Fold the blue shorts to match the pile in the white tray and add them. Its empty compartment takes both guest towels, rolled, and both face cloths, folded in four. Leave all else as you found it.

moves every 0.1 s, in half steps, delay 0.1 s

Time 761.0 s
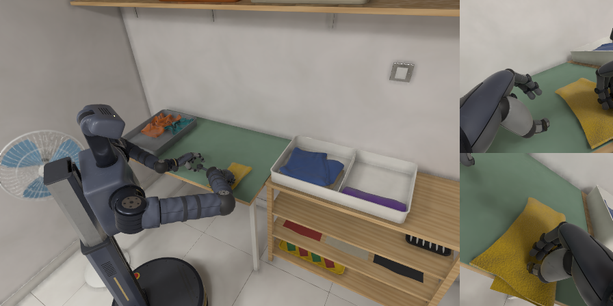C537 R464777545491598515556493583010t515534624i521559625m504559625r488560621l472562609e473706442 L432757565562576518452556432043t515482624i524424625m506424625r490460566l478461560e322725583

hold
Rt499499500m500500499r501500499
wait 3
Rr499500501
Rm500500501
R504500498499498502500
R506502495e504490498
R509502494500498500500t500499500 L500500500
R507500493500496500500
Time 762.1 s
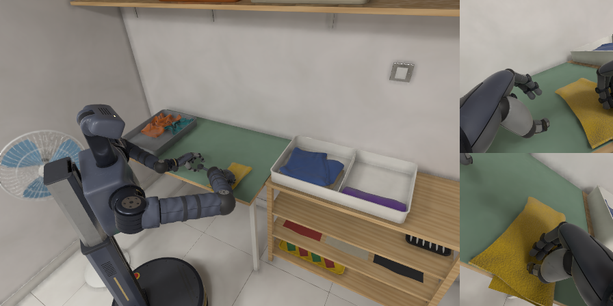C537 R465777545490599514555493583010t515534624i521559625m504559626r487560622l472562609e473705442 L432757565562576518452556432043t515482624i524424625m506424625r490460566l478461560e322725583

R510500493
R510502493500498500500t499499500r501500499
R509502494500498500500m500501500
R507500493500498500500
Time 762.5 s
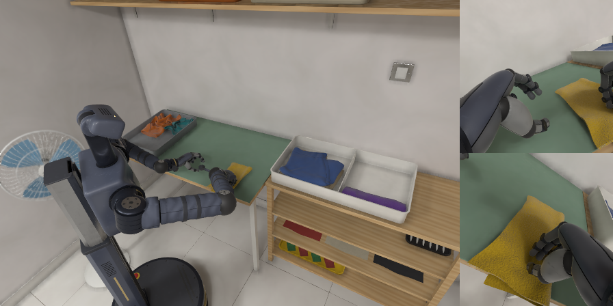C537 R467777543490598514553493584011t515534624i521559625m504559625r487560622l472562609e474705441 L432757565562576518452556432043t515482624i524424625m506424625r490460566l478461560e322725583

R507500493500498500500
R507502493500496500500r499500501
R509502494
R510502493500498500500
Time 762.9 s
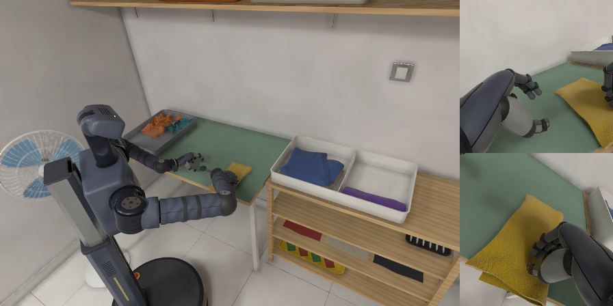C537 R468777542490598514551493586011t515534624i521559625m504560625r488560622l472562609e475704439 L432757565562576518452556432043t515482624i524424625m506424625r490460566l478461560e322725583

R509502491500498500500
R507502493500498500500m499500500
Rr500501500
Rt498500500
